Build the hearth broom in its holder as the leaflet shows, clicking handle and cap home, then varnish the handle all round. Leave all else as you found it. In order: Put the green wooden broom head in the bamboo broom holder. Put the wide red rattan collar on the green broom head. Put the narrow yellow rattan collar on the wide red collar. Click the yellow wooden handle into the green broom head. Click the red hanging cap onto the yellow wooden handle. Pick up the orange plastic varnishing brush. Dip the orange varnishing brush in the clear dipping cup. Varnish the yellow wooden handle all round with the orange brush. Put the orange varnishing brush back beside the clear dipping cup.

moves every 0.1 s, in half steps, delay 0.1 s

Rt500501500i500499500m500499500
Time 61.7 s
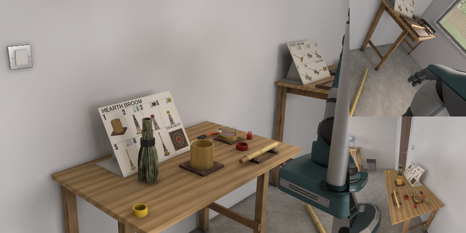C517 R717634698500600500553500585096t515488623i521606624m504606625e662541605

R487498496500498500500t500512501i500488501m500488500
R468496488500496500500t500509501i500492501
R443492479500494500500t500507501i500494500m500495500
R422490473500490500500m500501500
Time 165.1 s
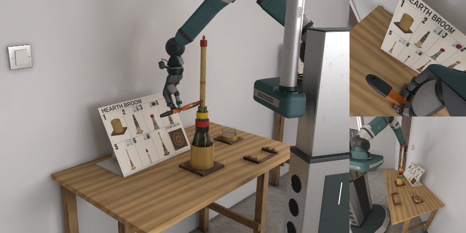C517 R501607620535580451453560564012t513531624i521556625m504559624e565490615

R456456520500504504500
R457450556501510508500
R465452587503518512500
R478458612504526518500t501517495i500491497
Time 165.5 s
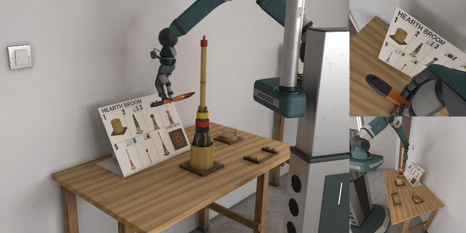C517 R493599627530582451454558567012t513531624i521556625m504559624e565490617

R491466622507530521500
R510476628509534527500
R530488627510538531500
R556502622513542537500
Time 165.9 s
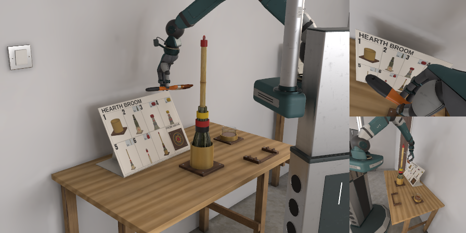C517 R492592655501587451463545581012t514531625i521556625m504559624e573486627

R575516614515544542500
R589528598518544544500t502517495
R598536587520542544500
R604542578520542546500
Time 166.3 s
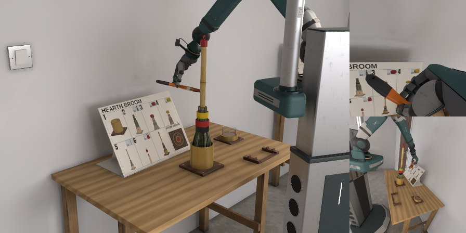C517 R506597676462586467480527594012t514531625i521556625m504558624e584481632

R610546573520542546500
R611550567520542546500
R610550561520542546500
R612550558522542548500
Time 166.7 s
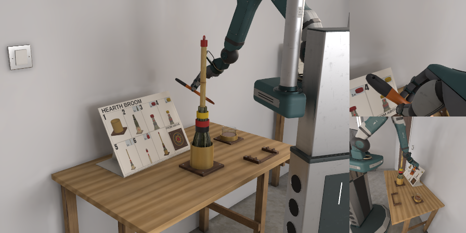C517 R523605689433574491500512599012t514531625i521556625m504558624e586483639

R610550559522540548500
R608550561522540548500
R605548563522538548500
R599544566524536549500
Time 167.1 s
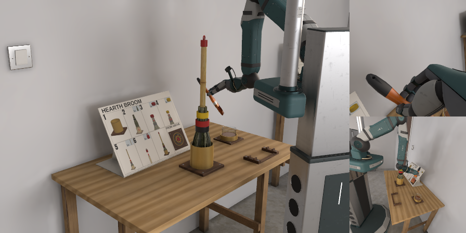C517 R546614704413543525528500596012t514531625i521556625m504558624e584506663

R595544567524534549500t502518494i499491496
R587540566522528546500
R576538561521524540500
R563536555518518534500
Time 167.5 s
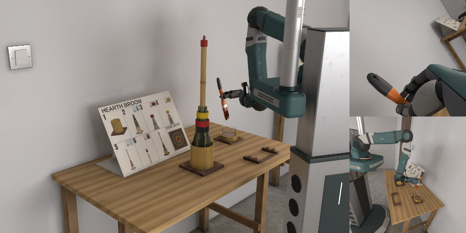C517 R561620717412513545546498589012t515531624i521557625m504558624e588526676

R550536544513514527500
R536534532508510519500
R523532519505506511500
R511520509
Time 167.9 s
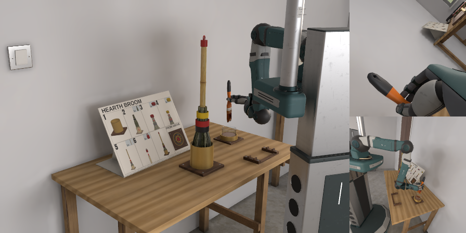C517 R569626725415494553553499585012t515531624i521557625m504558624e594543682

hold
hold
hold
R502518500498500500500
R502536498
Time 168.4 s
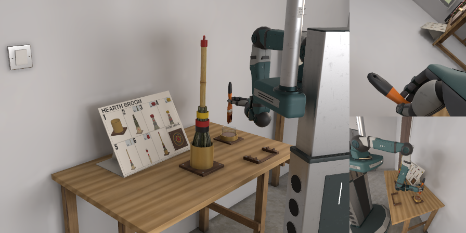C517 R570628726416493554554499584012t515531624i521557625m504558624e595548683

R500550496498500498500
R500552498
R500544500
R502534500
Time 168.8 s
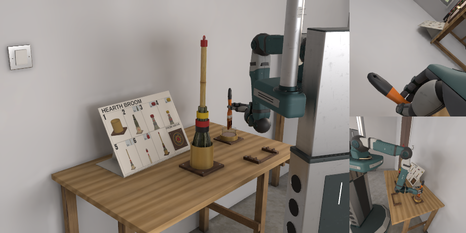C517 R570638726416494554554500584012t515531624i521557625m504558624e595557682

R502526500
R502522500
R500520500
R500516500
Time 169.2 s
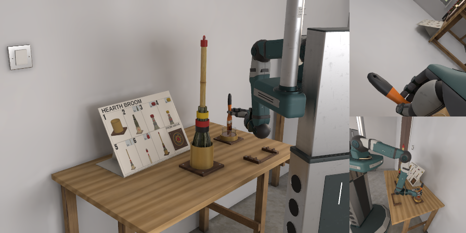C517 R570643726416494554554500584012t515531624i521557625m504558624e595562682

R500510500
hold
R500496500
R500490500
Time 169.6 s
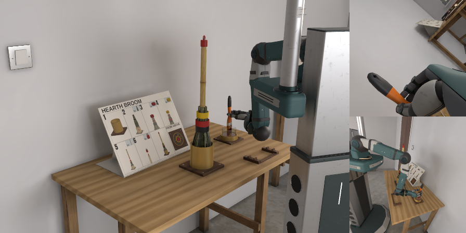C517 R570645726416494554554500584012t515531624i521557625m504558624e596563681

R500484500
R500480500
R500476500
R500472500
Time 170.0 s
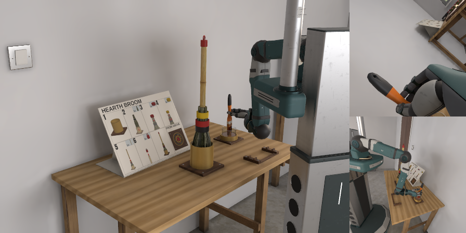C517 R570642726416494554554500584012t515531624i521557625m504558624e595559682

R500464500
R500452500
R496446497498498500500
R487440490492496497500
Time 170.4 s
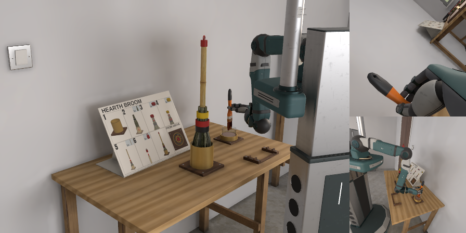C517 R570635726416494554554500584012t515531624i521557625m504558624e595553682

R469432478481492492500t502517495
R451422462470486486500
R433414448459482479500
R424408439453478476500
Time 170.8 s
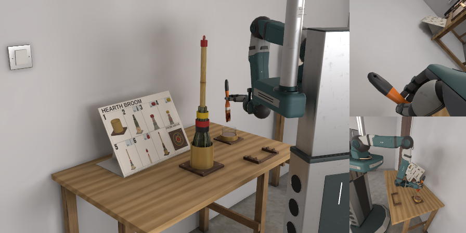C517 R565622721413505549550508586012t515531624i521557625m504558624e592532679

R419406434450476474500
R419406432450476472500
R421406431450478472500
R421404431450480472500
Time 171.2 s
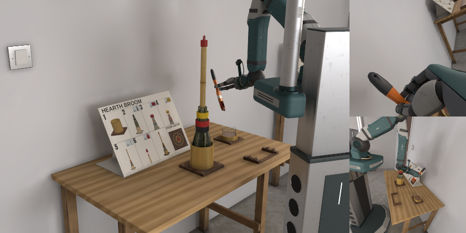C517 R548602706411538526539532586012t516531625i521557625m504558624e593485649

R419402432452480470500
R417400434454482470500
R415400436454484468500
R412402439455486465500
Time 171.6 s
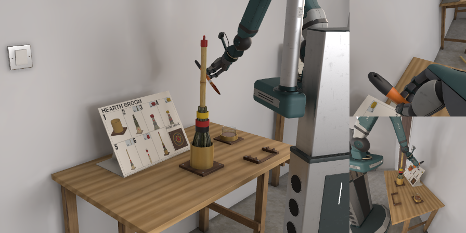C517 R533584692420560499538552577012t516531625i521557625m504558624e603470625

R408404441459486465500
R408410445463488464500
R415420448467490464500
R421430451472492467500
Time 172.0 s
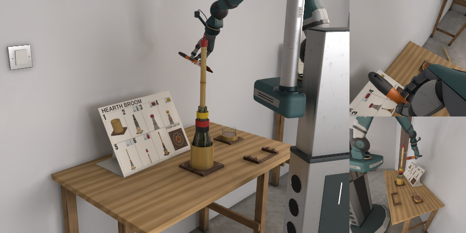C517 R519568681435572477545561565012t516531625i521557625m504558624e601470622

R436442454478494470500
R450452458483494476500
R473466463488494483500
R490480469493496489500
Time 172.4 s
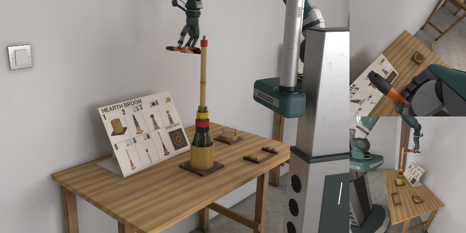C517 R507555671452579461555561557012t516531625i521557625m504558624e591474625

R499492480
hold
hold
hold
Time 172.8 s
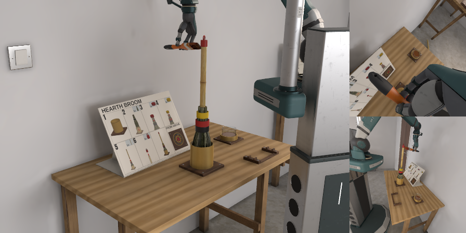C517 R506553666457580458557560556012t516531625i521557625m504558624e589475624

hold
R513502488500496500500
R523504477500494500500
R527502472
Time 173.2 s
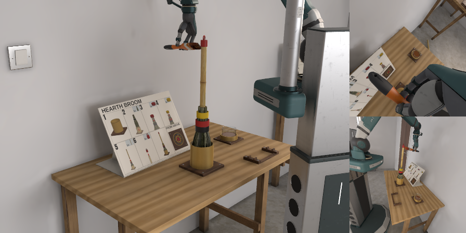C517 R506553666457580458556560557012t516531625i521557625m504558624e590475624

R525500475
R516502482
R506506487
R500512488498502498500
